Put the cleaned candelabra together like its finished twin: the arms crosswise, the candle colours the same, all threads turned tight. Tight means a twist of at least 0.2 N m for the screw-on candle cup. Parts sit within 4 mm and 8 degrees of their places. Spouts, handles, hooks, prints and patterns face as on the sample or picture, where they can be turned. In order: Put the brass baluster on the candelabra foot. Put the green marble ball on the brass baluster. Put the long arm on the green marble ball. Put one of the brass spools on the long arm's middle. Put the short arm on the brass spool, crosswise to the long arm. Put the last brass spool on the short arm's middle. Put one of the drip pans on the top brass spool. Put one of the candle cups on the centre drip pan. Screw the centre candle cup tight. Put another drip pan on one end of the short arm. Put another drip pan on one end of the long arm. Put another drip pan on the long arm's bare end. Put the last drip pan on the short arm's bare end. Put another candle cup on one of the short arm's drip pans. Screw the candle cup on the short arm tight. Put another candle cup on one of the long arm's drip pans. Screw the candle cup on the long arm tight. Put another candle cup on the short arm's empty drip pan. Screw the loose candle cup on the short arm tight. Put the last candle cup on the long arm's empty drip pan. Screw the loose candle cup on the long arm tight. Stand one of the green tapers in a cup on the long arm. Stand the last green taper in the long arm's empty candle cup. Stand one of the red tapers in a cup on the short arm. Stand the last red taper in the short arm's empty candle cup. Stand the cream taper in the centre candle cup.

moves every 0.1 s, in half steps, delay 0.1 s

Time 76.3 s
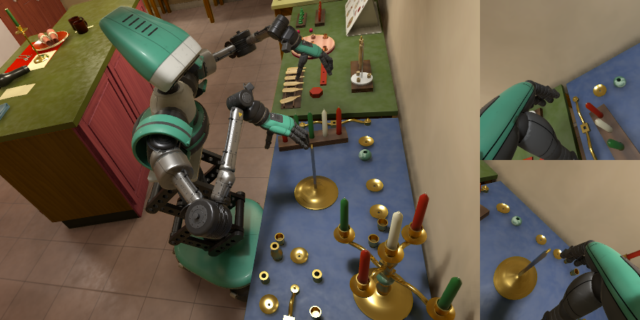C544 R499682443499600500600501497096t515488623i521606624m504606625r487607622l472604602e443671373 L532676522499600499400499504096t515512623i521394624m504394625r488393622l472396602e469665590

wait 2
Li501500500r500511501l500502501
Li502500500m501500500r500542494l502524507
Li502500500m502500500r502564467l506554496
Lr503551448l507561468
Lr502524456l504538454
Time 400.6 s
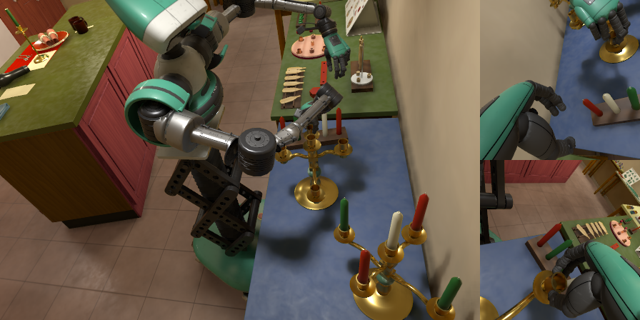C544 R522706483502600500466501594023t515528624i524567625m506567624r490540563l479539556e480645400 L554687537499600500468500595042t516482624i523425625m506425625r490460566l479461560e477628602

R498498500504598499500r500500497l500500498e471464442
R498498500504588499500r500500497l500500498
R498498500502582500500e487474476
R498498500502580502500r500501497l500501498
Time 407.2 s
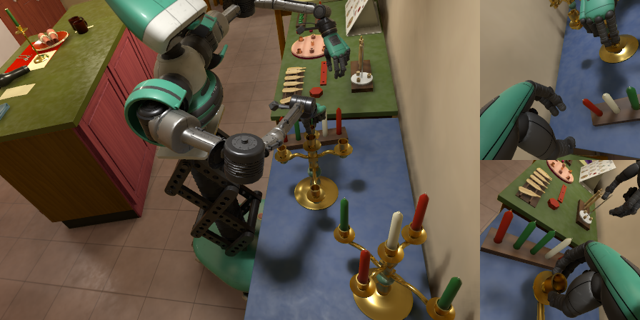C544 R522706483502600501540499592023t515528624i524566625m506566625r490540560l479539554e474636388 L554687537499600500468500595042t516482624i523425625m506425625r490460566l479461560e477628602

R500502498500584500500t502511497r500501497l500501498
R500502498500598500500
R502502498502608500500
R502502498502612500500
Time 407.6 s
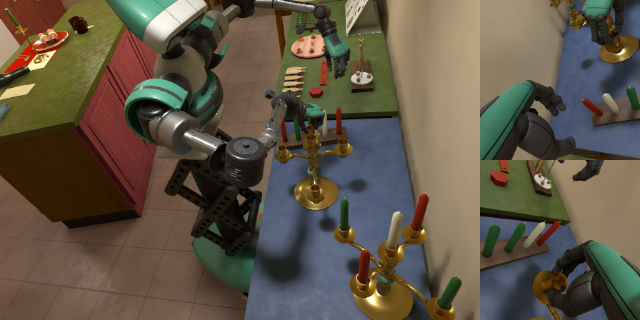C544 R522706483502600500585498552023t515528624i524566625m506567625r490541557l479540552e474639388 L554687537499600500468500595042t516482624i523425625m506425625r490460566l479461560e477628602

R502502498502612502500r500501499l500501499
R502502498500610502500e534540585
R502502498500610502500
R502502498500610500500
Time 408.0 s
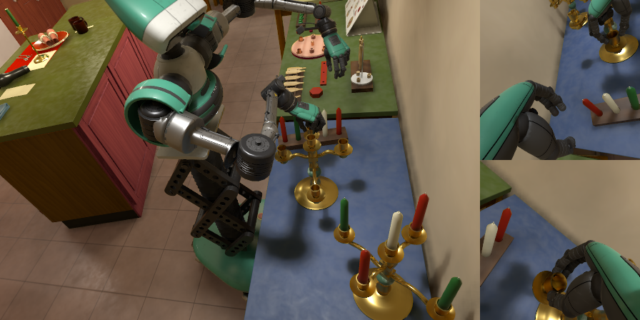C544 R522706483502600501598498480023t516527624i524566625m506566625r490542556l478541551e479649400 L554687537500600500468500595042t516482624i523425625m506425625r490460566l479461560e477628602

R499502496500592500500
R499502496500552500500e506516546
hold
Rt499513497m500496499r499501500
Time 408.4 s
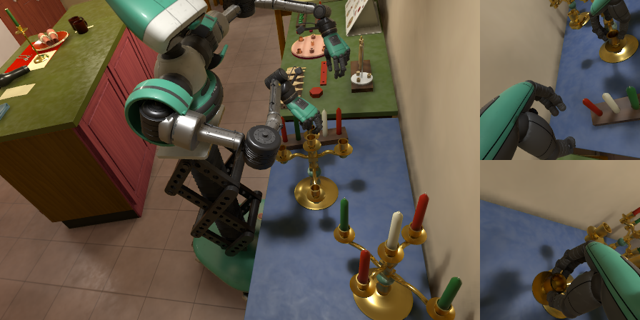C544 R522706483503600501575498434023t516527624i524565625m506565624r490542556l478541551e482656415 L554687537500600500468500595042t516482624i523425625m506425625r490460566l479461560e477628602

hold
Rt499510498i499496499m500497499
R502500498498496502500t500504499i500498499m500499499r501500500
R501500496498492502500t501500500i500501500m500501500
R500500498500484500500t500499500m500501500
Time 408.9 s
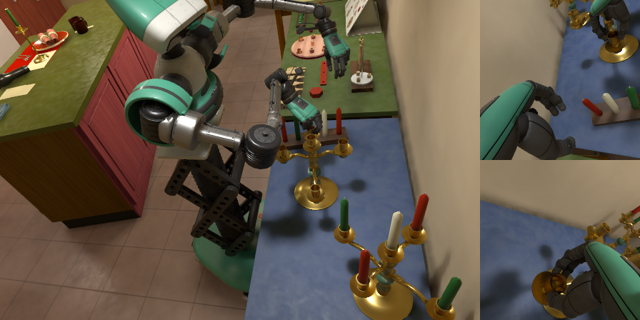C544 R522706483503600500575498434024t516526624i524565625m506566625r490543556l478541551e482655416 L554687537500600500468500595042t516482624i523425625m506425625r490460566l479461560e477628602

R500500498500474500500t500499500i500502500m500502500
R500500498498444500500t499498500i500503500m500503500
R500498500498414500500t499497500i500504500m500504500e486464425
R500498500498394498500t499497500
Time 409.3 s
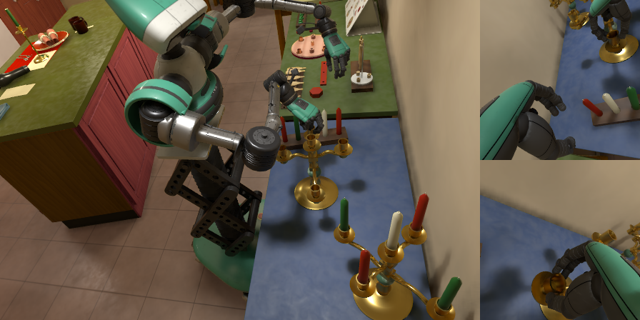C544 R522706483502600500587498450029t517524624i524568625m506568625r491543556l478541551e482654411 L554687537500600500468500595042t516482624i523425625m506425625r490460566l479461560e477628602

R498498500500390498500t499498500i500503500m500502500r499499502l500499502e471456408
R498498500500388500500m500502500r499499504l500498505
R498496502500388500500l500499504
R498496502500390500500m500501501r500499507e477452451
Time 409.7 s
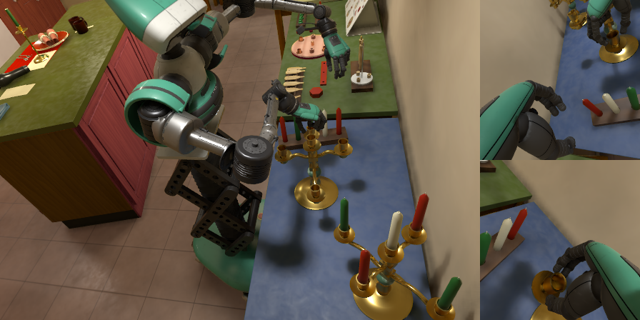C544 R522706483502600500598498521035t515521624i524571625m506571625r490542558l478540553e477645394 L554687537499600500468500595042t516482624i523425625m506425625r490460566l479461560e477628602

R498498502500394500500r500499505l500500502
R500496502500404498500r500499505e500440488
R502496502502414498500r500500502
R502496502502422500500l501500502
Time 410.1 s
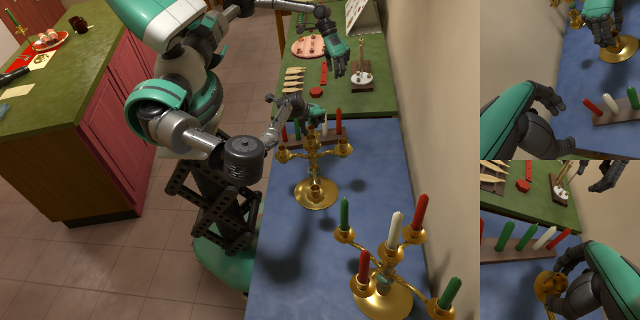C544 R521706483502600499560500580036t515521624i524572625m506572626r490540565l478540557e474636387 L554687537500600500468500595042t516482624i523425625m506425625r490460566l479461560e477628602

R502496502502420500500
R500496502500418500500
R502498500500412498500l500500501
R500500500500402498500
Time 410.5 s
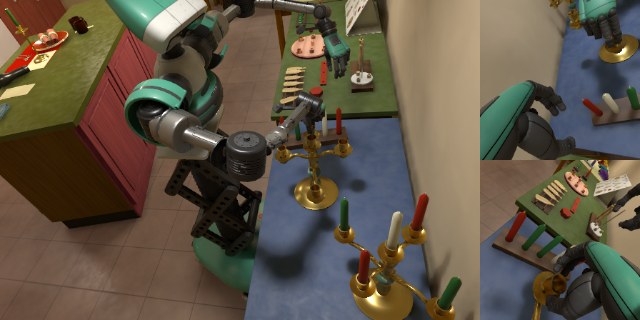C544 R522706483502600500510500600036t515521624i524572625m506572626r490540566l479540558e476637390 L554687537500600500468500595042t516482624i523425625m506425625r490460566l479461560e477628602

R500500500500394500500
R500498502498390500500l500499501
R500498502498406498500
R498500502498444498500e520494555
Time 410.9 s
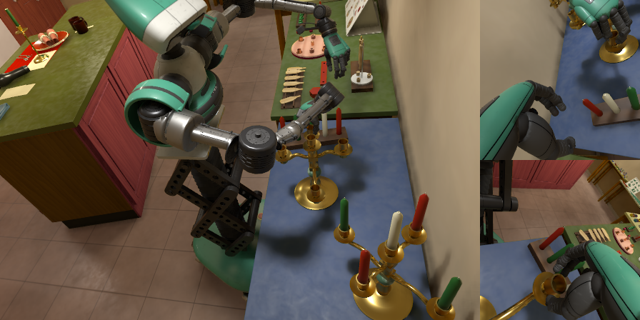C544 R522706483501600501443500582036t515521624i524572625m506572626r490540566l478539559e482644404 L554687537500600500468500595042t516482624i523425625m506425625r490460566l479461560e477628602

R500500500
hold
R500500498500500500500
hold
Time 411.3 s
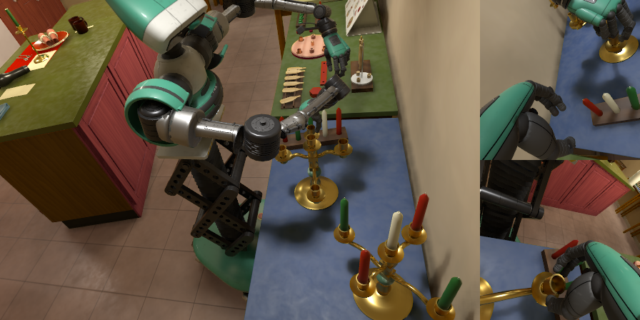C544 R522705483502600501425501566036t515521624i524572625m506572626r490540566l478539560e485643411 L554687537500600500468500595042t516482624i523425625m506425625r490460566l479461560e477628602

hold
R500500500500504500500t500502500i500499500m500498500
R498500500500510500500t500508500i500493500m500492500
R500502498500516500500t500512500i500488500m500488500
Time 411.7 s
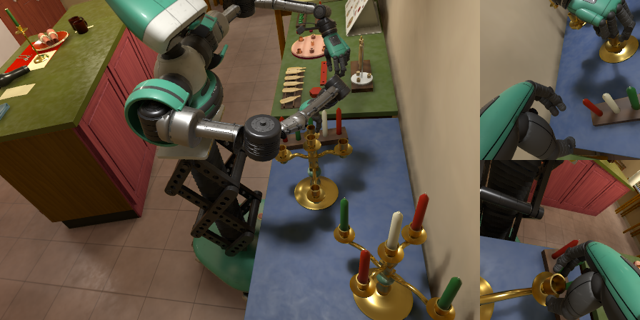C544 R522705483502600501425501566035t515521624i524572625m506572626r490540566l478539560e485643411 L554687537499600500468500595042t516482624i523425625m506425625r490460566l479461560e477628602

R500502498500526500500t500502500i500499500m500499500
R500502498500556500500t500504498i499502499m500500498r500500499l501500499
R500502498502588500500t501510497i499500499m499498497r500500497l501500497e469494420
R500500498502606500500t502513497i499496499m499495498
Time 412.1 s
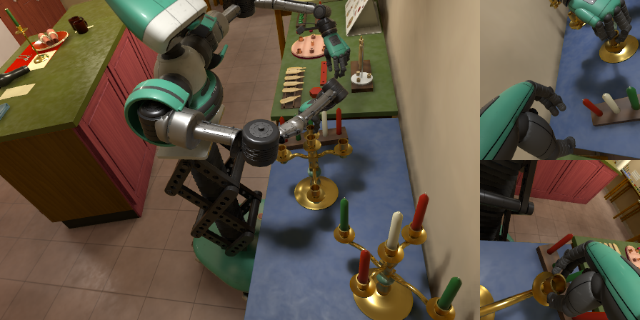C544 R522706483502600500441501580026t514525625i524567625m507567625r490540566l478539560e483644405 L554687537499600500468500595042t516482624i523425625m506425625r490460566l479461560e477628602

R498498498504608501500r500500497l501500497
R496498501504596501500t501512497i499493498m500493498r500500497l501501497e471462442
R498500502504584501500i499492498m500492498
R498500502502578500500r500500497l500500498e487468476
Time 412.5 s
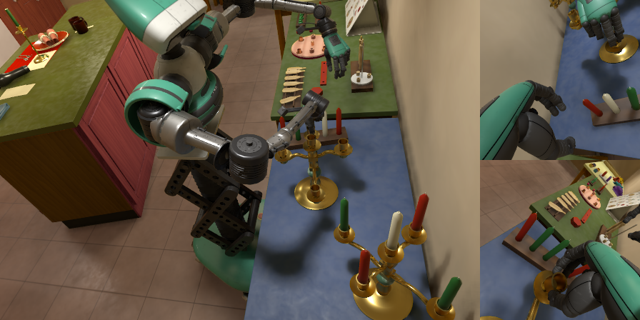C544 R522706482502600500507499600023t515529624i523567625m506566625r490540562l479539556e476639390 L554687537499600500468500595042t516482624i523425625m506425625r490460566l479461560e477628602

R498500500502576500500r500500497l500500498
R498500500502576500500i500494499l500500498
R500500498500578502500
R500500498500592502500r500501498l500501499
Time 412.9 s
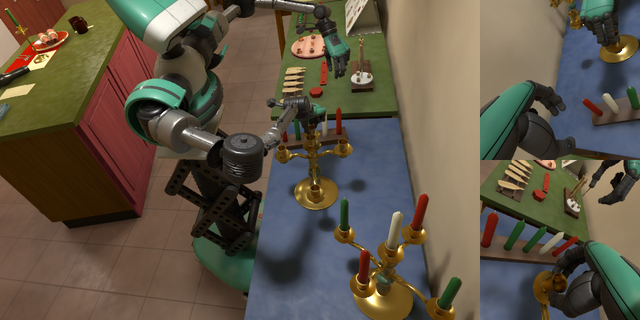C544 R522706483502600501556498583023t514528624i523566625m506566625r490540559l479540553e474635387 L554687537499600500468500595042t516482624i523425625m506425625r490460566l479461560e477628602

R500502498500604500500
R500502498502610498500
R502500498502610500500i498493498r499501499l500501499e531542570
R502502498500612502500
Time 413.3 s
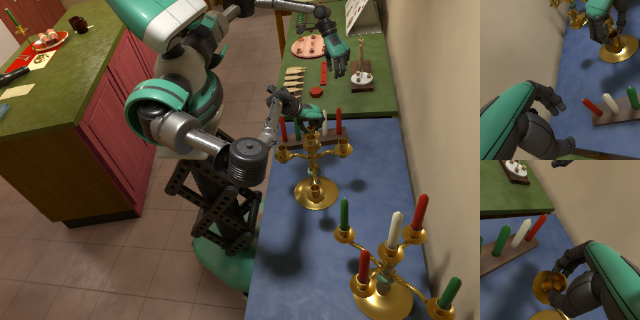C544 R522706483502600501595498530023t515528624i524566625m506566625r490541557l479540552e476644392 L554687537499600500468500595042t516482624i523425625m506425625r490460566l479461560e477628602

R502502498500612502500
R502502498500610500500m500494498r500502499e526540597
R502502498498598500500
R499502496498560500500
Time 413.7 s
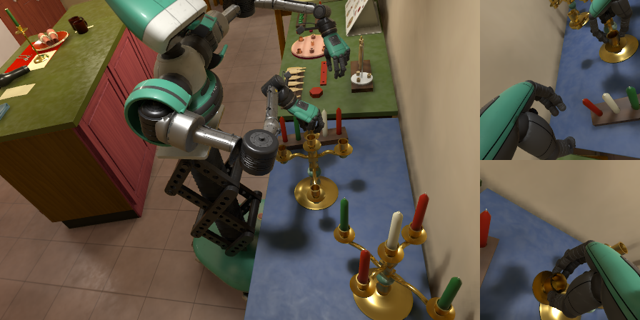C544 R522706483503600502590498456023t515527624i523566625m506565625r490542556l478541551e481652408 L554687537500600500468500595042t516482624i523425625m506425625r490460566l479461560e477628602

R499502496498524502500
hold
hold
R499500496498496500500t500509498i500496499m500497499
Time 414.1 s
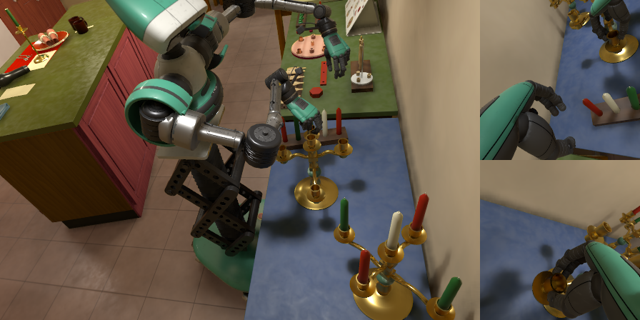C544 R522706483503600501575498434023t515527624i523566625m506564625r490543556l478541551e483655415 L554687537500600500468500595042t516482624i523425625m506425625r490460566l479461560e477628602

R502498498498490500500t500502500i500499500m500499500
R502498498498484500500t500499500i500501500m500501500
R500500498500474500500t500499500i500502500m500502500
R500500498500444500500t499499500i500502500m500502500e493474450
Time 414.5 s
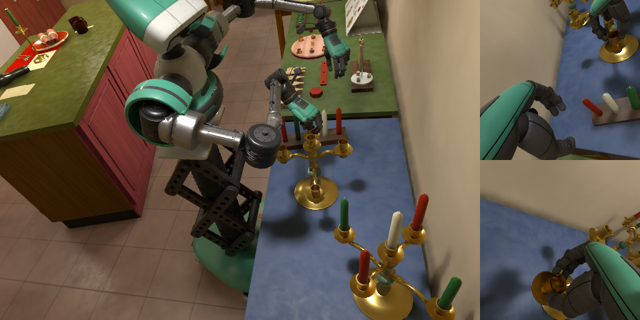C544 R522706483503600500579498438025t516525624i523566625m506565625r490543556l478541551e483654414 L554687537500600500468500595042t516482624i523425625m506425625r490460566l479461560e477628602

R500498500498412498500t499498500i500503500m500503500
R500496500498394498500t499496500i500503500m500504500e478456411
R500498500498390498500m500503500
R500498500498390500500t500499500m500503500r500498502l500499502e467460419
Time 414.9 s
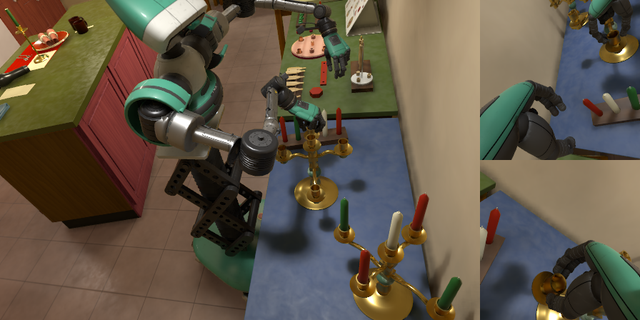C544 R522706483503600500599497485031t515523624i524570625m506568625r490543556l478541551e480648402 L554687537500600500468500595042t516482624i523425625m506425625r490460566l479461560e477628602

R498498500500390500500i500501500m500502500r500499504l500499503
R498498502500390500500i500501500m500502500r500498507l501497504e477452449
R498500502500394500500i500501500l501499505e491440473
R500496502500406498500r500500504
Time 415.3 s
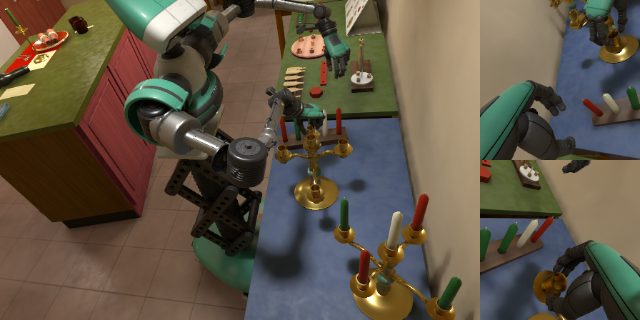C544 R521706483502600500582499557034t515522624i524571625m506571625r490542560l478540554e474640389 L554687537500600500468500595042t516482624i523425625m506425625r490460566l479461560e477628602

R502494502502418498500r500500502l500500503
R502496502502424500500r500500502
R504498501500424500500l500500502e506532513
R502498500500418500500r500500502e508562523
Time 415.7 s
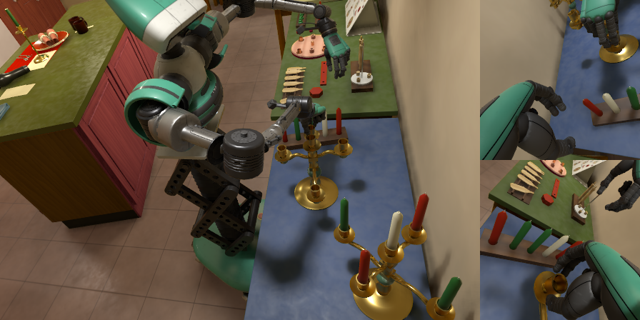C544 R522706483502600500536499593035t515522624i524572625m506572625r490541564l478539558e475633388 L554687537500600500468500595042t516482624i523425625m506425625r490460566l479461560e477627602

R500500498500412500500r500499501
R500500500500402498500r500499501
R500498502498394498500
R498500502498390498500
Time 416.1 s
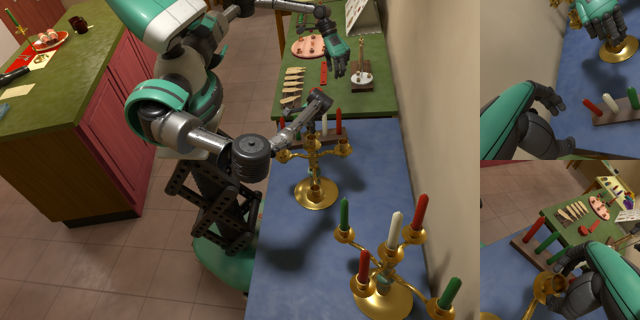C544 R522706483502600501477500597035t515522624i524572625m506572625r490540566l478539559e478643395 L554687537500600500468500595042t516482624i523425625m506425625r490460566l479461560e477628602

R498498502498406498500
R500500500498444500500
hold
hold
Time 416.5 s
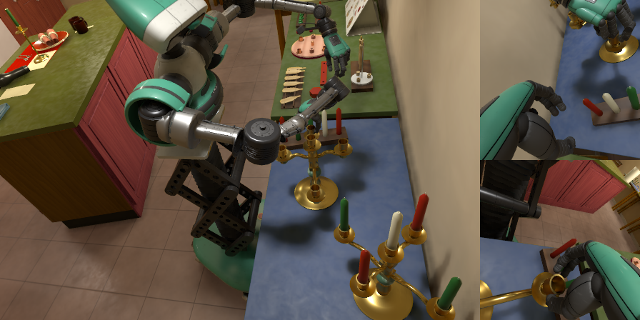C544 R522705483501600501425500567035t515522624i524572625m506572625r490540566l478539560e484645410 L554687537499600500468500595042t516482624i523425625m506425625r490460566l479461560e477628602

R500500498500500498500
Re502492498
hold
hold
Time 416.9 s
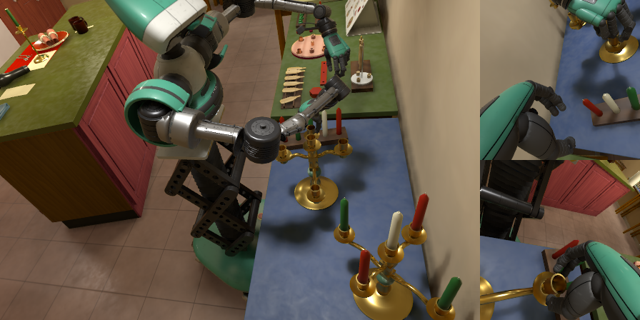C544 R522706483502600501425501566035t515522624i524572625m506572625r490540566l478539559e484645411 L554687537500600500468500595042t516482624i523425625m506425625r490460566l479461560e477628602

R500498500500504500500t500502500i500499500m500499500
R500498500500510500500t500507500i500493500m500493500
R500502500500516500500t500512500i500489500m500488500
R500504498500526500500t500503500i500497500m500497500
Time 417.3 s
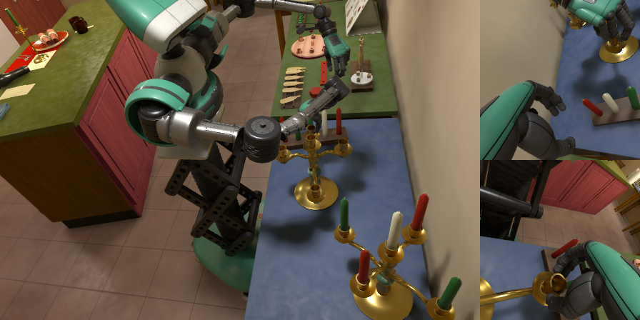C544 R522706483502600501427501568031t515524624i524570625m506570625r490540566l478539560e484644410 L554687537499600500468500595042t516482624i523425625m506425625r490460566l479461560e477628602

R498504498502558500500t501504498i500501499m500502499r500500499l501500499
R500504498502588500500t501510497i499499499m500500498r500500497l501500497e467496419
R500502498502606502500t502514496i499497499m500497498
R498500498502608502500t502512497i499496499r500500497
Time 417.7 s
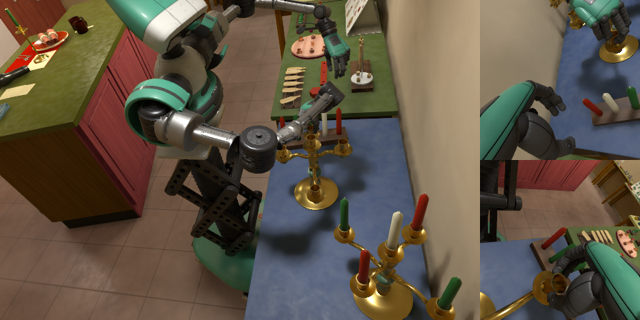C544 R522706483502600500456501590025t515527624i524567625m506567625r490540565l479539558e480645400 L554687537499600500468500595042t516482624i523425625m506425625r490460566l479461560e477628602

R496500501504600501500t501512497i499492498m500494498r500500497l501500498e471466442
R496500503504588501500l501501498
R498500500502580500500r500500497l500500498e485476474
R498500500502578500500t502512497r500500497l500500498
